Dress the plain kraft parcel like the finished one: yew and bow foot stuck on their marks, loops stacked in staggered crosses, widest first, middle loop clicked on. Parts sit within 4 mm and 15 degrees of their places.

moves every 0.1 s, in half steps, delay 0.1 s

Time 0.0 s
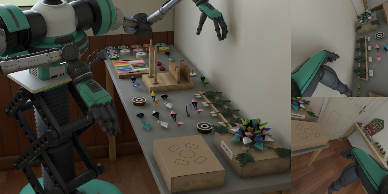C525 R469648515500600500574500433096t515488623i521606624m504606625r487607622l472604602e366611523 L570628678500600499426501568096t515512623i521394624m504394625r487393622l472396602e495630728

hold
B502498502
B506493507
B511485515
B517477523
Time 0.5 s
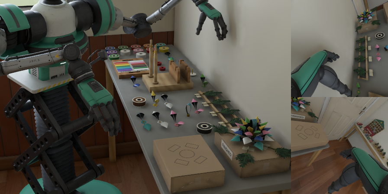C525 R471648514500600499575500434096t515488623i521606624m504606625r487607622l472604602e368611519 L569628679500600499425501566096t515512623i521394624m504394625r487393622l472396602e493630726

B523470530
B529464536
B533459542
B537455547
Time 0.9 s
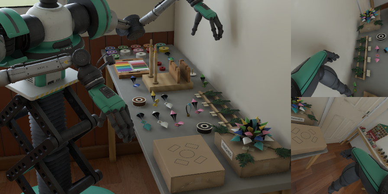C525 R481648504500600500581500441096t515488623i521606624m504606625r487607622l472604602e376611504 L565628677500600499420501559096t515512623i521394624m504394625r487393622l472396602e487630720

B541451551
B544448555
B545445557
B546445558
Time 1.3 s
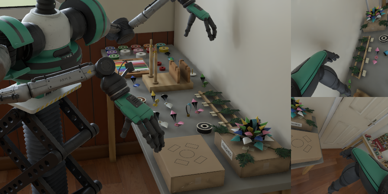C525 R504648488500600500590500456096t515488623i521606624m504606625r487607622l472604602e403611468 L557628673500600499410501545096t515512623i521394624m504394625r487393622l472396602e471630700

B546445557
B546446557
B543447555
B541450552
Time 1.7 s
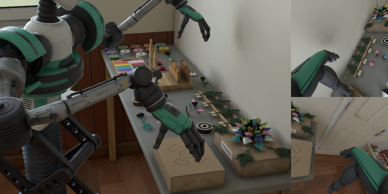C525 R528648477500600500596500471096t515488623i521606624m504606625r487607622l472604602e432611440 L550628668501600500404501529096t515512623i521394624m504394625r487393622l472396602e461630681

B537454547
B533459542
B528465536
B523471530
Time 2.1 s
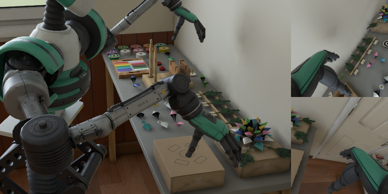C525 R548649471500600500599500483096t515488623i521606624m504606625r487607622l472604602e457611423 L545628663500600500401501517096t515512623i521394624m504394625r487393622l472396602e455630665

B518478523
B512485515
B506493507
hold
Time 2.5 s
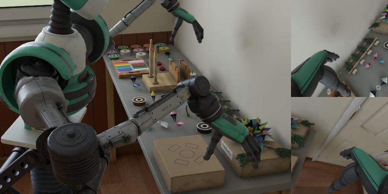C525 R556649469500600500599500488096t515488623i521606624m504606625r487607622l472604602e467611417 L544628661500600500401500512096t515512623i521394624m504394625r487393622l472396602e453630659

hold
hold
hold
hold
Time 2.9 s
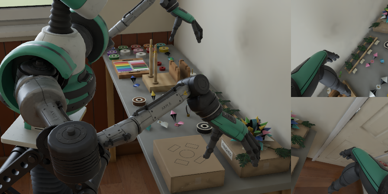C525 R555648470500600500599500488096t515488623i521606624m504606625r487607622l472604602e467611417 L543628662501600500401501512096t515512623i521394624m504394625r487393622l472396602e453630659

R501498498 L501498498
hold
Re503510499 L499498502e505506503
R499498502e505518498 Le509512504
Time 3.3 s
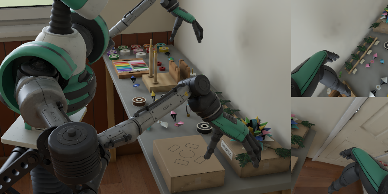C525 R555648470500600500599500488096t515488623i521606624m504606625r487607622l472604602e467612417 L543628662501600500401501512096t515512623i521394624m504394625r487393622l472396602e454630659

Re508524497 L500498500e514518504
R501494498e509526495 Le515518505
Re511530496 L498496499e517520506
Re513532495 Le519520507
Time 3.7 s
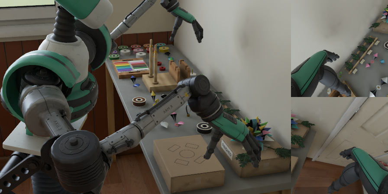C525 R555648470500600500599500488096t515488623i521606624m504606625r487607622l472604602e469618416 L543628661500600500401500512096t515512623i521394624m504394625r487393622l472396602e457634660

Re515534496 Le521520508
R500498500e517538497 Le522520506
Re517536497 Le520520505
R500498500e516532499 Le518516504
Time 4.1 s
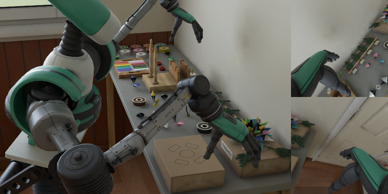C525 R555648470500600500599500488096t515488623i521606624m504606625r487607622l472604602e471623416 L543628662500600500401500512096t515512623i521394624m504394625r487393622l472396602e460638661

Re516528499 L500500500e516516503
Re513522500 Le513512502
R500502500e511518501 L500502500e510510502
Re506510501 Le506506501
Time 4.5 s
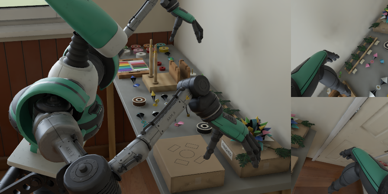C525 R556648470500600500599500488096t515488623i521606624m504606625r487607622l472604602e475630415 L543627662501600500401501512096t515512623i521394624m504394625r487393622l472396602e464641662

hold
hold
hold
hold
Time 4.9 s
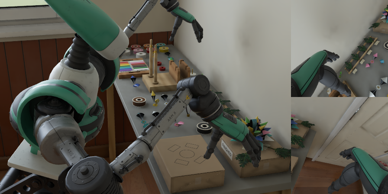C525 R555648470500600500599500488096t515488623i521606624m504606625r487607622l472604602e475630415 L543627662501600500401501512096t515512623i521394624m504394625r487393622l472396602e464642662

R500502500 L501502498
hold
Li499500500m500510500r500504501
Li497500500m500534493r500524499l501512505
Li495500500m501554471r501557481l505543504
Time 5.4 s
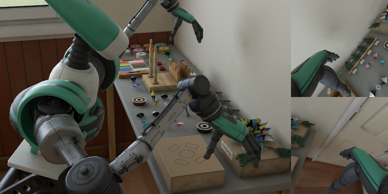C525 R555648470500600500599500488096t515488623i521606624m504606625r487607622l472604602e475630415 L543628661500600500401500512096t515512623i520394624m504401625r487396622l472396603e464642662

Li495500500m502547457r502558455l507562480
Lm501525463r503536451l505548456
Lr501510469l503520459
Lm501502493r501501490
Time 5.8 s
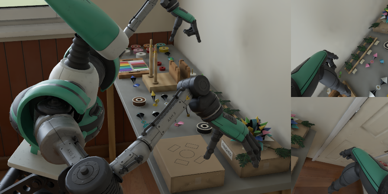C525 R555648470500600500599500488096t515488623i521606624m504606625r487607622l472604602e475630415 L543628661500600500401500512072t515512623i515395624m506456581r490460575l479462574e464642662

Lm501500495r500500498l500499492
Lm500500496r500500498
hold
L502502496500504500500r500500498
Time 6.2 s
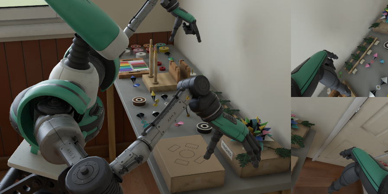C525 R555648470500600500599500488096t515488623i521606624m504606625r487607622l472604602e475630415 L543628661500600500401500512072t515512623i515395624m506456575r490460569l479461560e464642662

L506506492501510503500r500500498
L510510485501516503500e509498500
L512512479500522504500e514500498
L517516475502530505500r500499499e519496498
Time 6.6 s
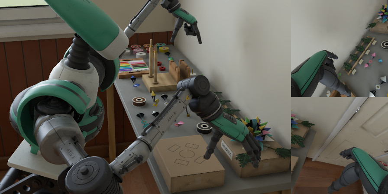C525 R555648470500600500599500488096t515488623i521606624m504606625r487607622l472604602e475631415 L545629659499600500402499520072t515512623i515395624m506456574r490461567l478461560e466642661

L518516471502534505500e519492498
L518520467502538505500e521494497
L516518466500542504500e520496496
L516518466500544504500e521490497
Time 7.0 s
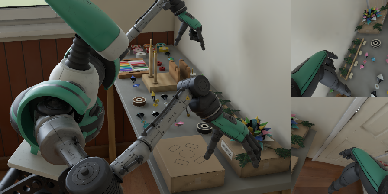C525 R555648470500600500599500488096t515488623i521606624m504606625r487607622l472604602e475631415 L548633653495600503411494544072t515512623i515395624m506456574r490460566l478461560e470640661

L516520466501546503500e521488497
L515518467501546503500e520488496
L512516470499544502500e520486496
L509516476497544501500e517486497
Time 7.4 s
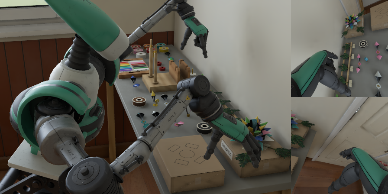C525 R556648470500600500599500488096t515488623i521606624m504606625r487607622l472604602e475631415 L551637646493600505430491571072t515512623i515395624m506456574r490460566l478461560e474637660

L508516479496542498500e514486498
L508514484496538498500e510486498
L506512487496534498500e507482499
L504512491495530497500e507486499
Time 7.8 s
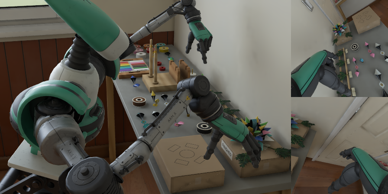C525 R556648470500600500599500488096t515488623i521606624m504606625r487607622l472604602e475631415 L553640642495600505453493588072t515512623i515395624m506456574r490460566l478461560e477633660

L501510494495526497500e504486500
L502508496495524497500e500486500
L500506500495520496500
L500506500495514496500
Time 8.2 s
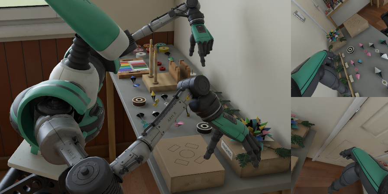C525 R555648470500600500599500488096t515488623i521606624m504606625r487607622l472604602e475631415 L554642641498600502471498596072t515512623i515395624m506456574r490460566l478461560e478631660

L500504500496510498500e500496500
L500502500498506499500
hold
hold
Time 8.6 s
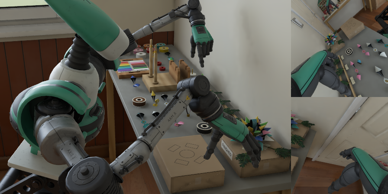C525 R555648470500600500599500488096t515488623i521606624m504606625r487607622l472604602e475631415 L554643641500600500477500597072t515512623i515395624m506456574r490460566l478461560e478630660

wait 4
L497498501
hold
hold
hold
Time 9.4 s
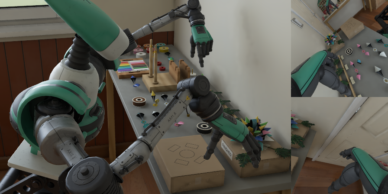C525 R555648470500600500599500488096t515488623i521606624m504606625r487607622l472604602e475631415 L553643641500600500477500597072t515512623i515395624m506456574r490460566l478461560e477630660

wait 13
R479488499500470500500 L504506502t500496501i500509502
R457476497500442500500 L506514501t500491502i500515502
R444468493501428498500 L509520500t500489501i500516497
R443466495500426500500 L509522500t500488500i500511492
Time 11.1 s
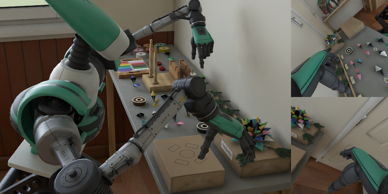C525 R548645469500600500598500520096t515488623i521606624m504606625r487607622l472604602e467630412 L555646641500600500477500597055t515504625i515410625m506456574r490460566l478461560e478631660

R444466496500424500500 L513526502t500490496i501510485
R444468496502422501500 L516530503t500490490i501510486
R445468494502424501500 L516532503t500488483i501510491
R445468494500424500500e488494497 L516534503t500490486i501510497
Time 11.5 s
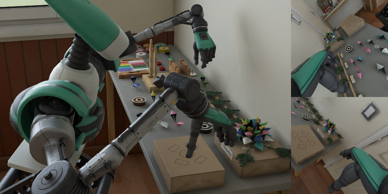C525 R537638468500600500573500568096t515488623i521606624m504606625r487607622l472604602e460629409 L558652642500600500477500597033t516488615i516424608m506456574r490460566l478461560e479632659

R443468495500424500500e498494499 L516536503t501489492i501510500
R443468495502424501500e512498503 L518538504t501490497i501510500
R447468495502428501500e522500506 L519540502t502489499i501505500
R453472496500434500500e523498507 L521540503t501492500i501504500
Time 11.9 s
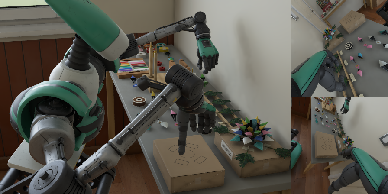C525 R526632467501600500529499596096t515488623i521606624m504606625r487607622l472604602e461628410 L561660643500600500477500597014t517475606i518435608m506457574r490460566l478461560e481635658

R470484497499458502500 L521540503t500495500i500502500
L519540502t499503499i500504498r500500499l500500499
L518540504t500496497i501510495m500500498r500500497l501499498
R498498499500500500500 L518540504t501498500i500499500m501500500r500501500l501500500
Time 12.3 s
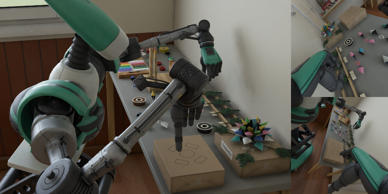C525 R522630467500600500511500599096t515488623i521606624m504606625r487607622l472604602e463628410 L566668643500600500477500597008t517472605i518441606m506457574r490460565l479461559e484638657

L516538503498498499500i500497502m500500501r500500501
L515536501t500500501i499495502l500500501
L514532502
L513530502
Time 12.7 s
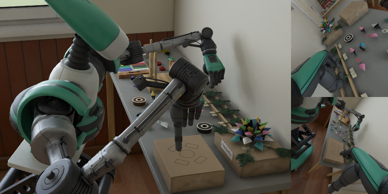C525 R522630467500600500511500599096t515488623i521606624m504606625r487607622l472604602e463628410 L569676644500600499476501597007t518469606i518437608m506457574r490460566l479461560e487641655

L510526502
R500500500 L508524502
L506522501
L504520502
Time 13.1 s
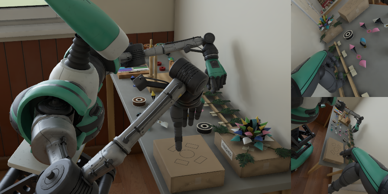C525 R522630467500600500511500599096t515488623i521606624m504606625r487607622l472604602e463628410 L571682644500600500476501597007t517469606i518437608m506457574r490460566l479461560e488643654

L502516501
L501512498
L498510499
L498508499
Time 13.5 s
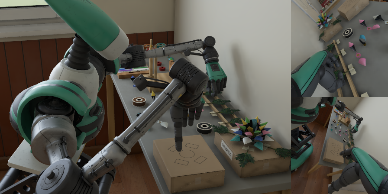C525 R522630467500600500511500599096t515488623i521606624m504606625r487607622l472604602e463628410 L571685644500600500476500597007t517469606i518437608m506457574r490460566l479461560e488644653

hold
hold
hold
L501514498500502500500
L504530497
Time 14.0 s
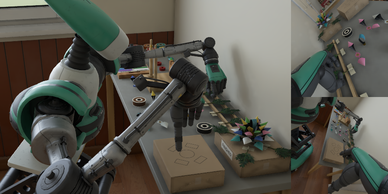C525 R522630467500600500511500599096t515488623i521606624m504606625r487607622l472604602e463628410 L571686644500600500477500597007t517469606i518437608m506457574r490460566l479461560e488644653

L504536497
L500532500
L497524501
L498516499
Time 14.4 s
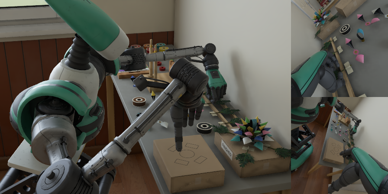C525 R522630467500600500511500599096t515488623i521606624m504606625r487607622l472604602e463628410 L571693644500600500477500597007t517469606i518437608m506457574r490460566l479461560e489647652

L500510500
L500508500
L500504500
hold
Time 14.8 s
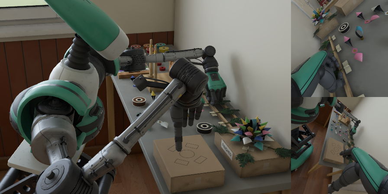C525 R522630467500600500511500599096t515488623i521606624m504606625r487607622l472604602e463628410 L572695644500600500477500597007t517469606i518437608m506457574r490460566l479461560e489647652

hold
hold
L500500500
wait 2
L500502500t500498500i500502500
Lt500495500i500504500
hold
Li500504500
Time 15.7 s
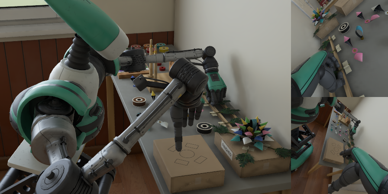C525 R522630467500600500511500599096t515488623i521606624m504606625r487607622l472604602e463628410 L572695644500600500477500597003t517466606i518440607m506457574r490460566l479461560e489647652

Li500504500
Lt500499500i500504500
Lt500498500i500504500
L499500502t500498500i500504501
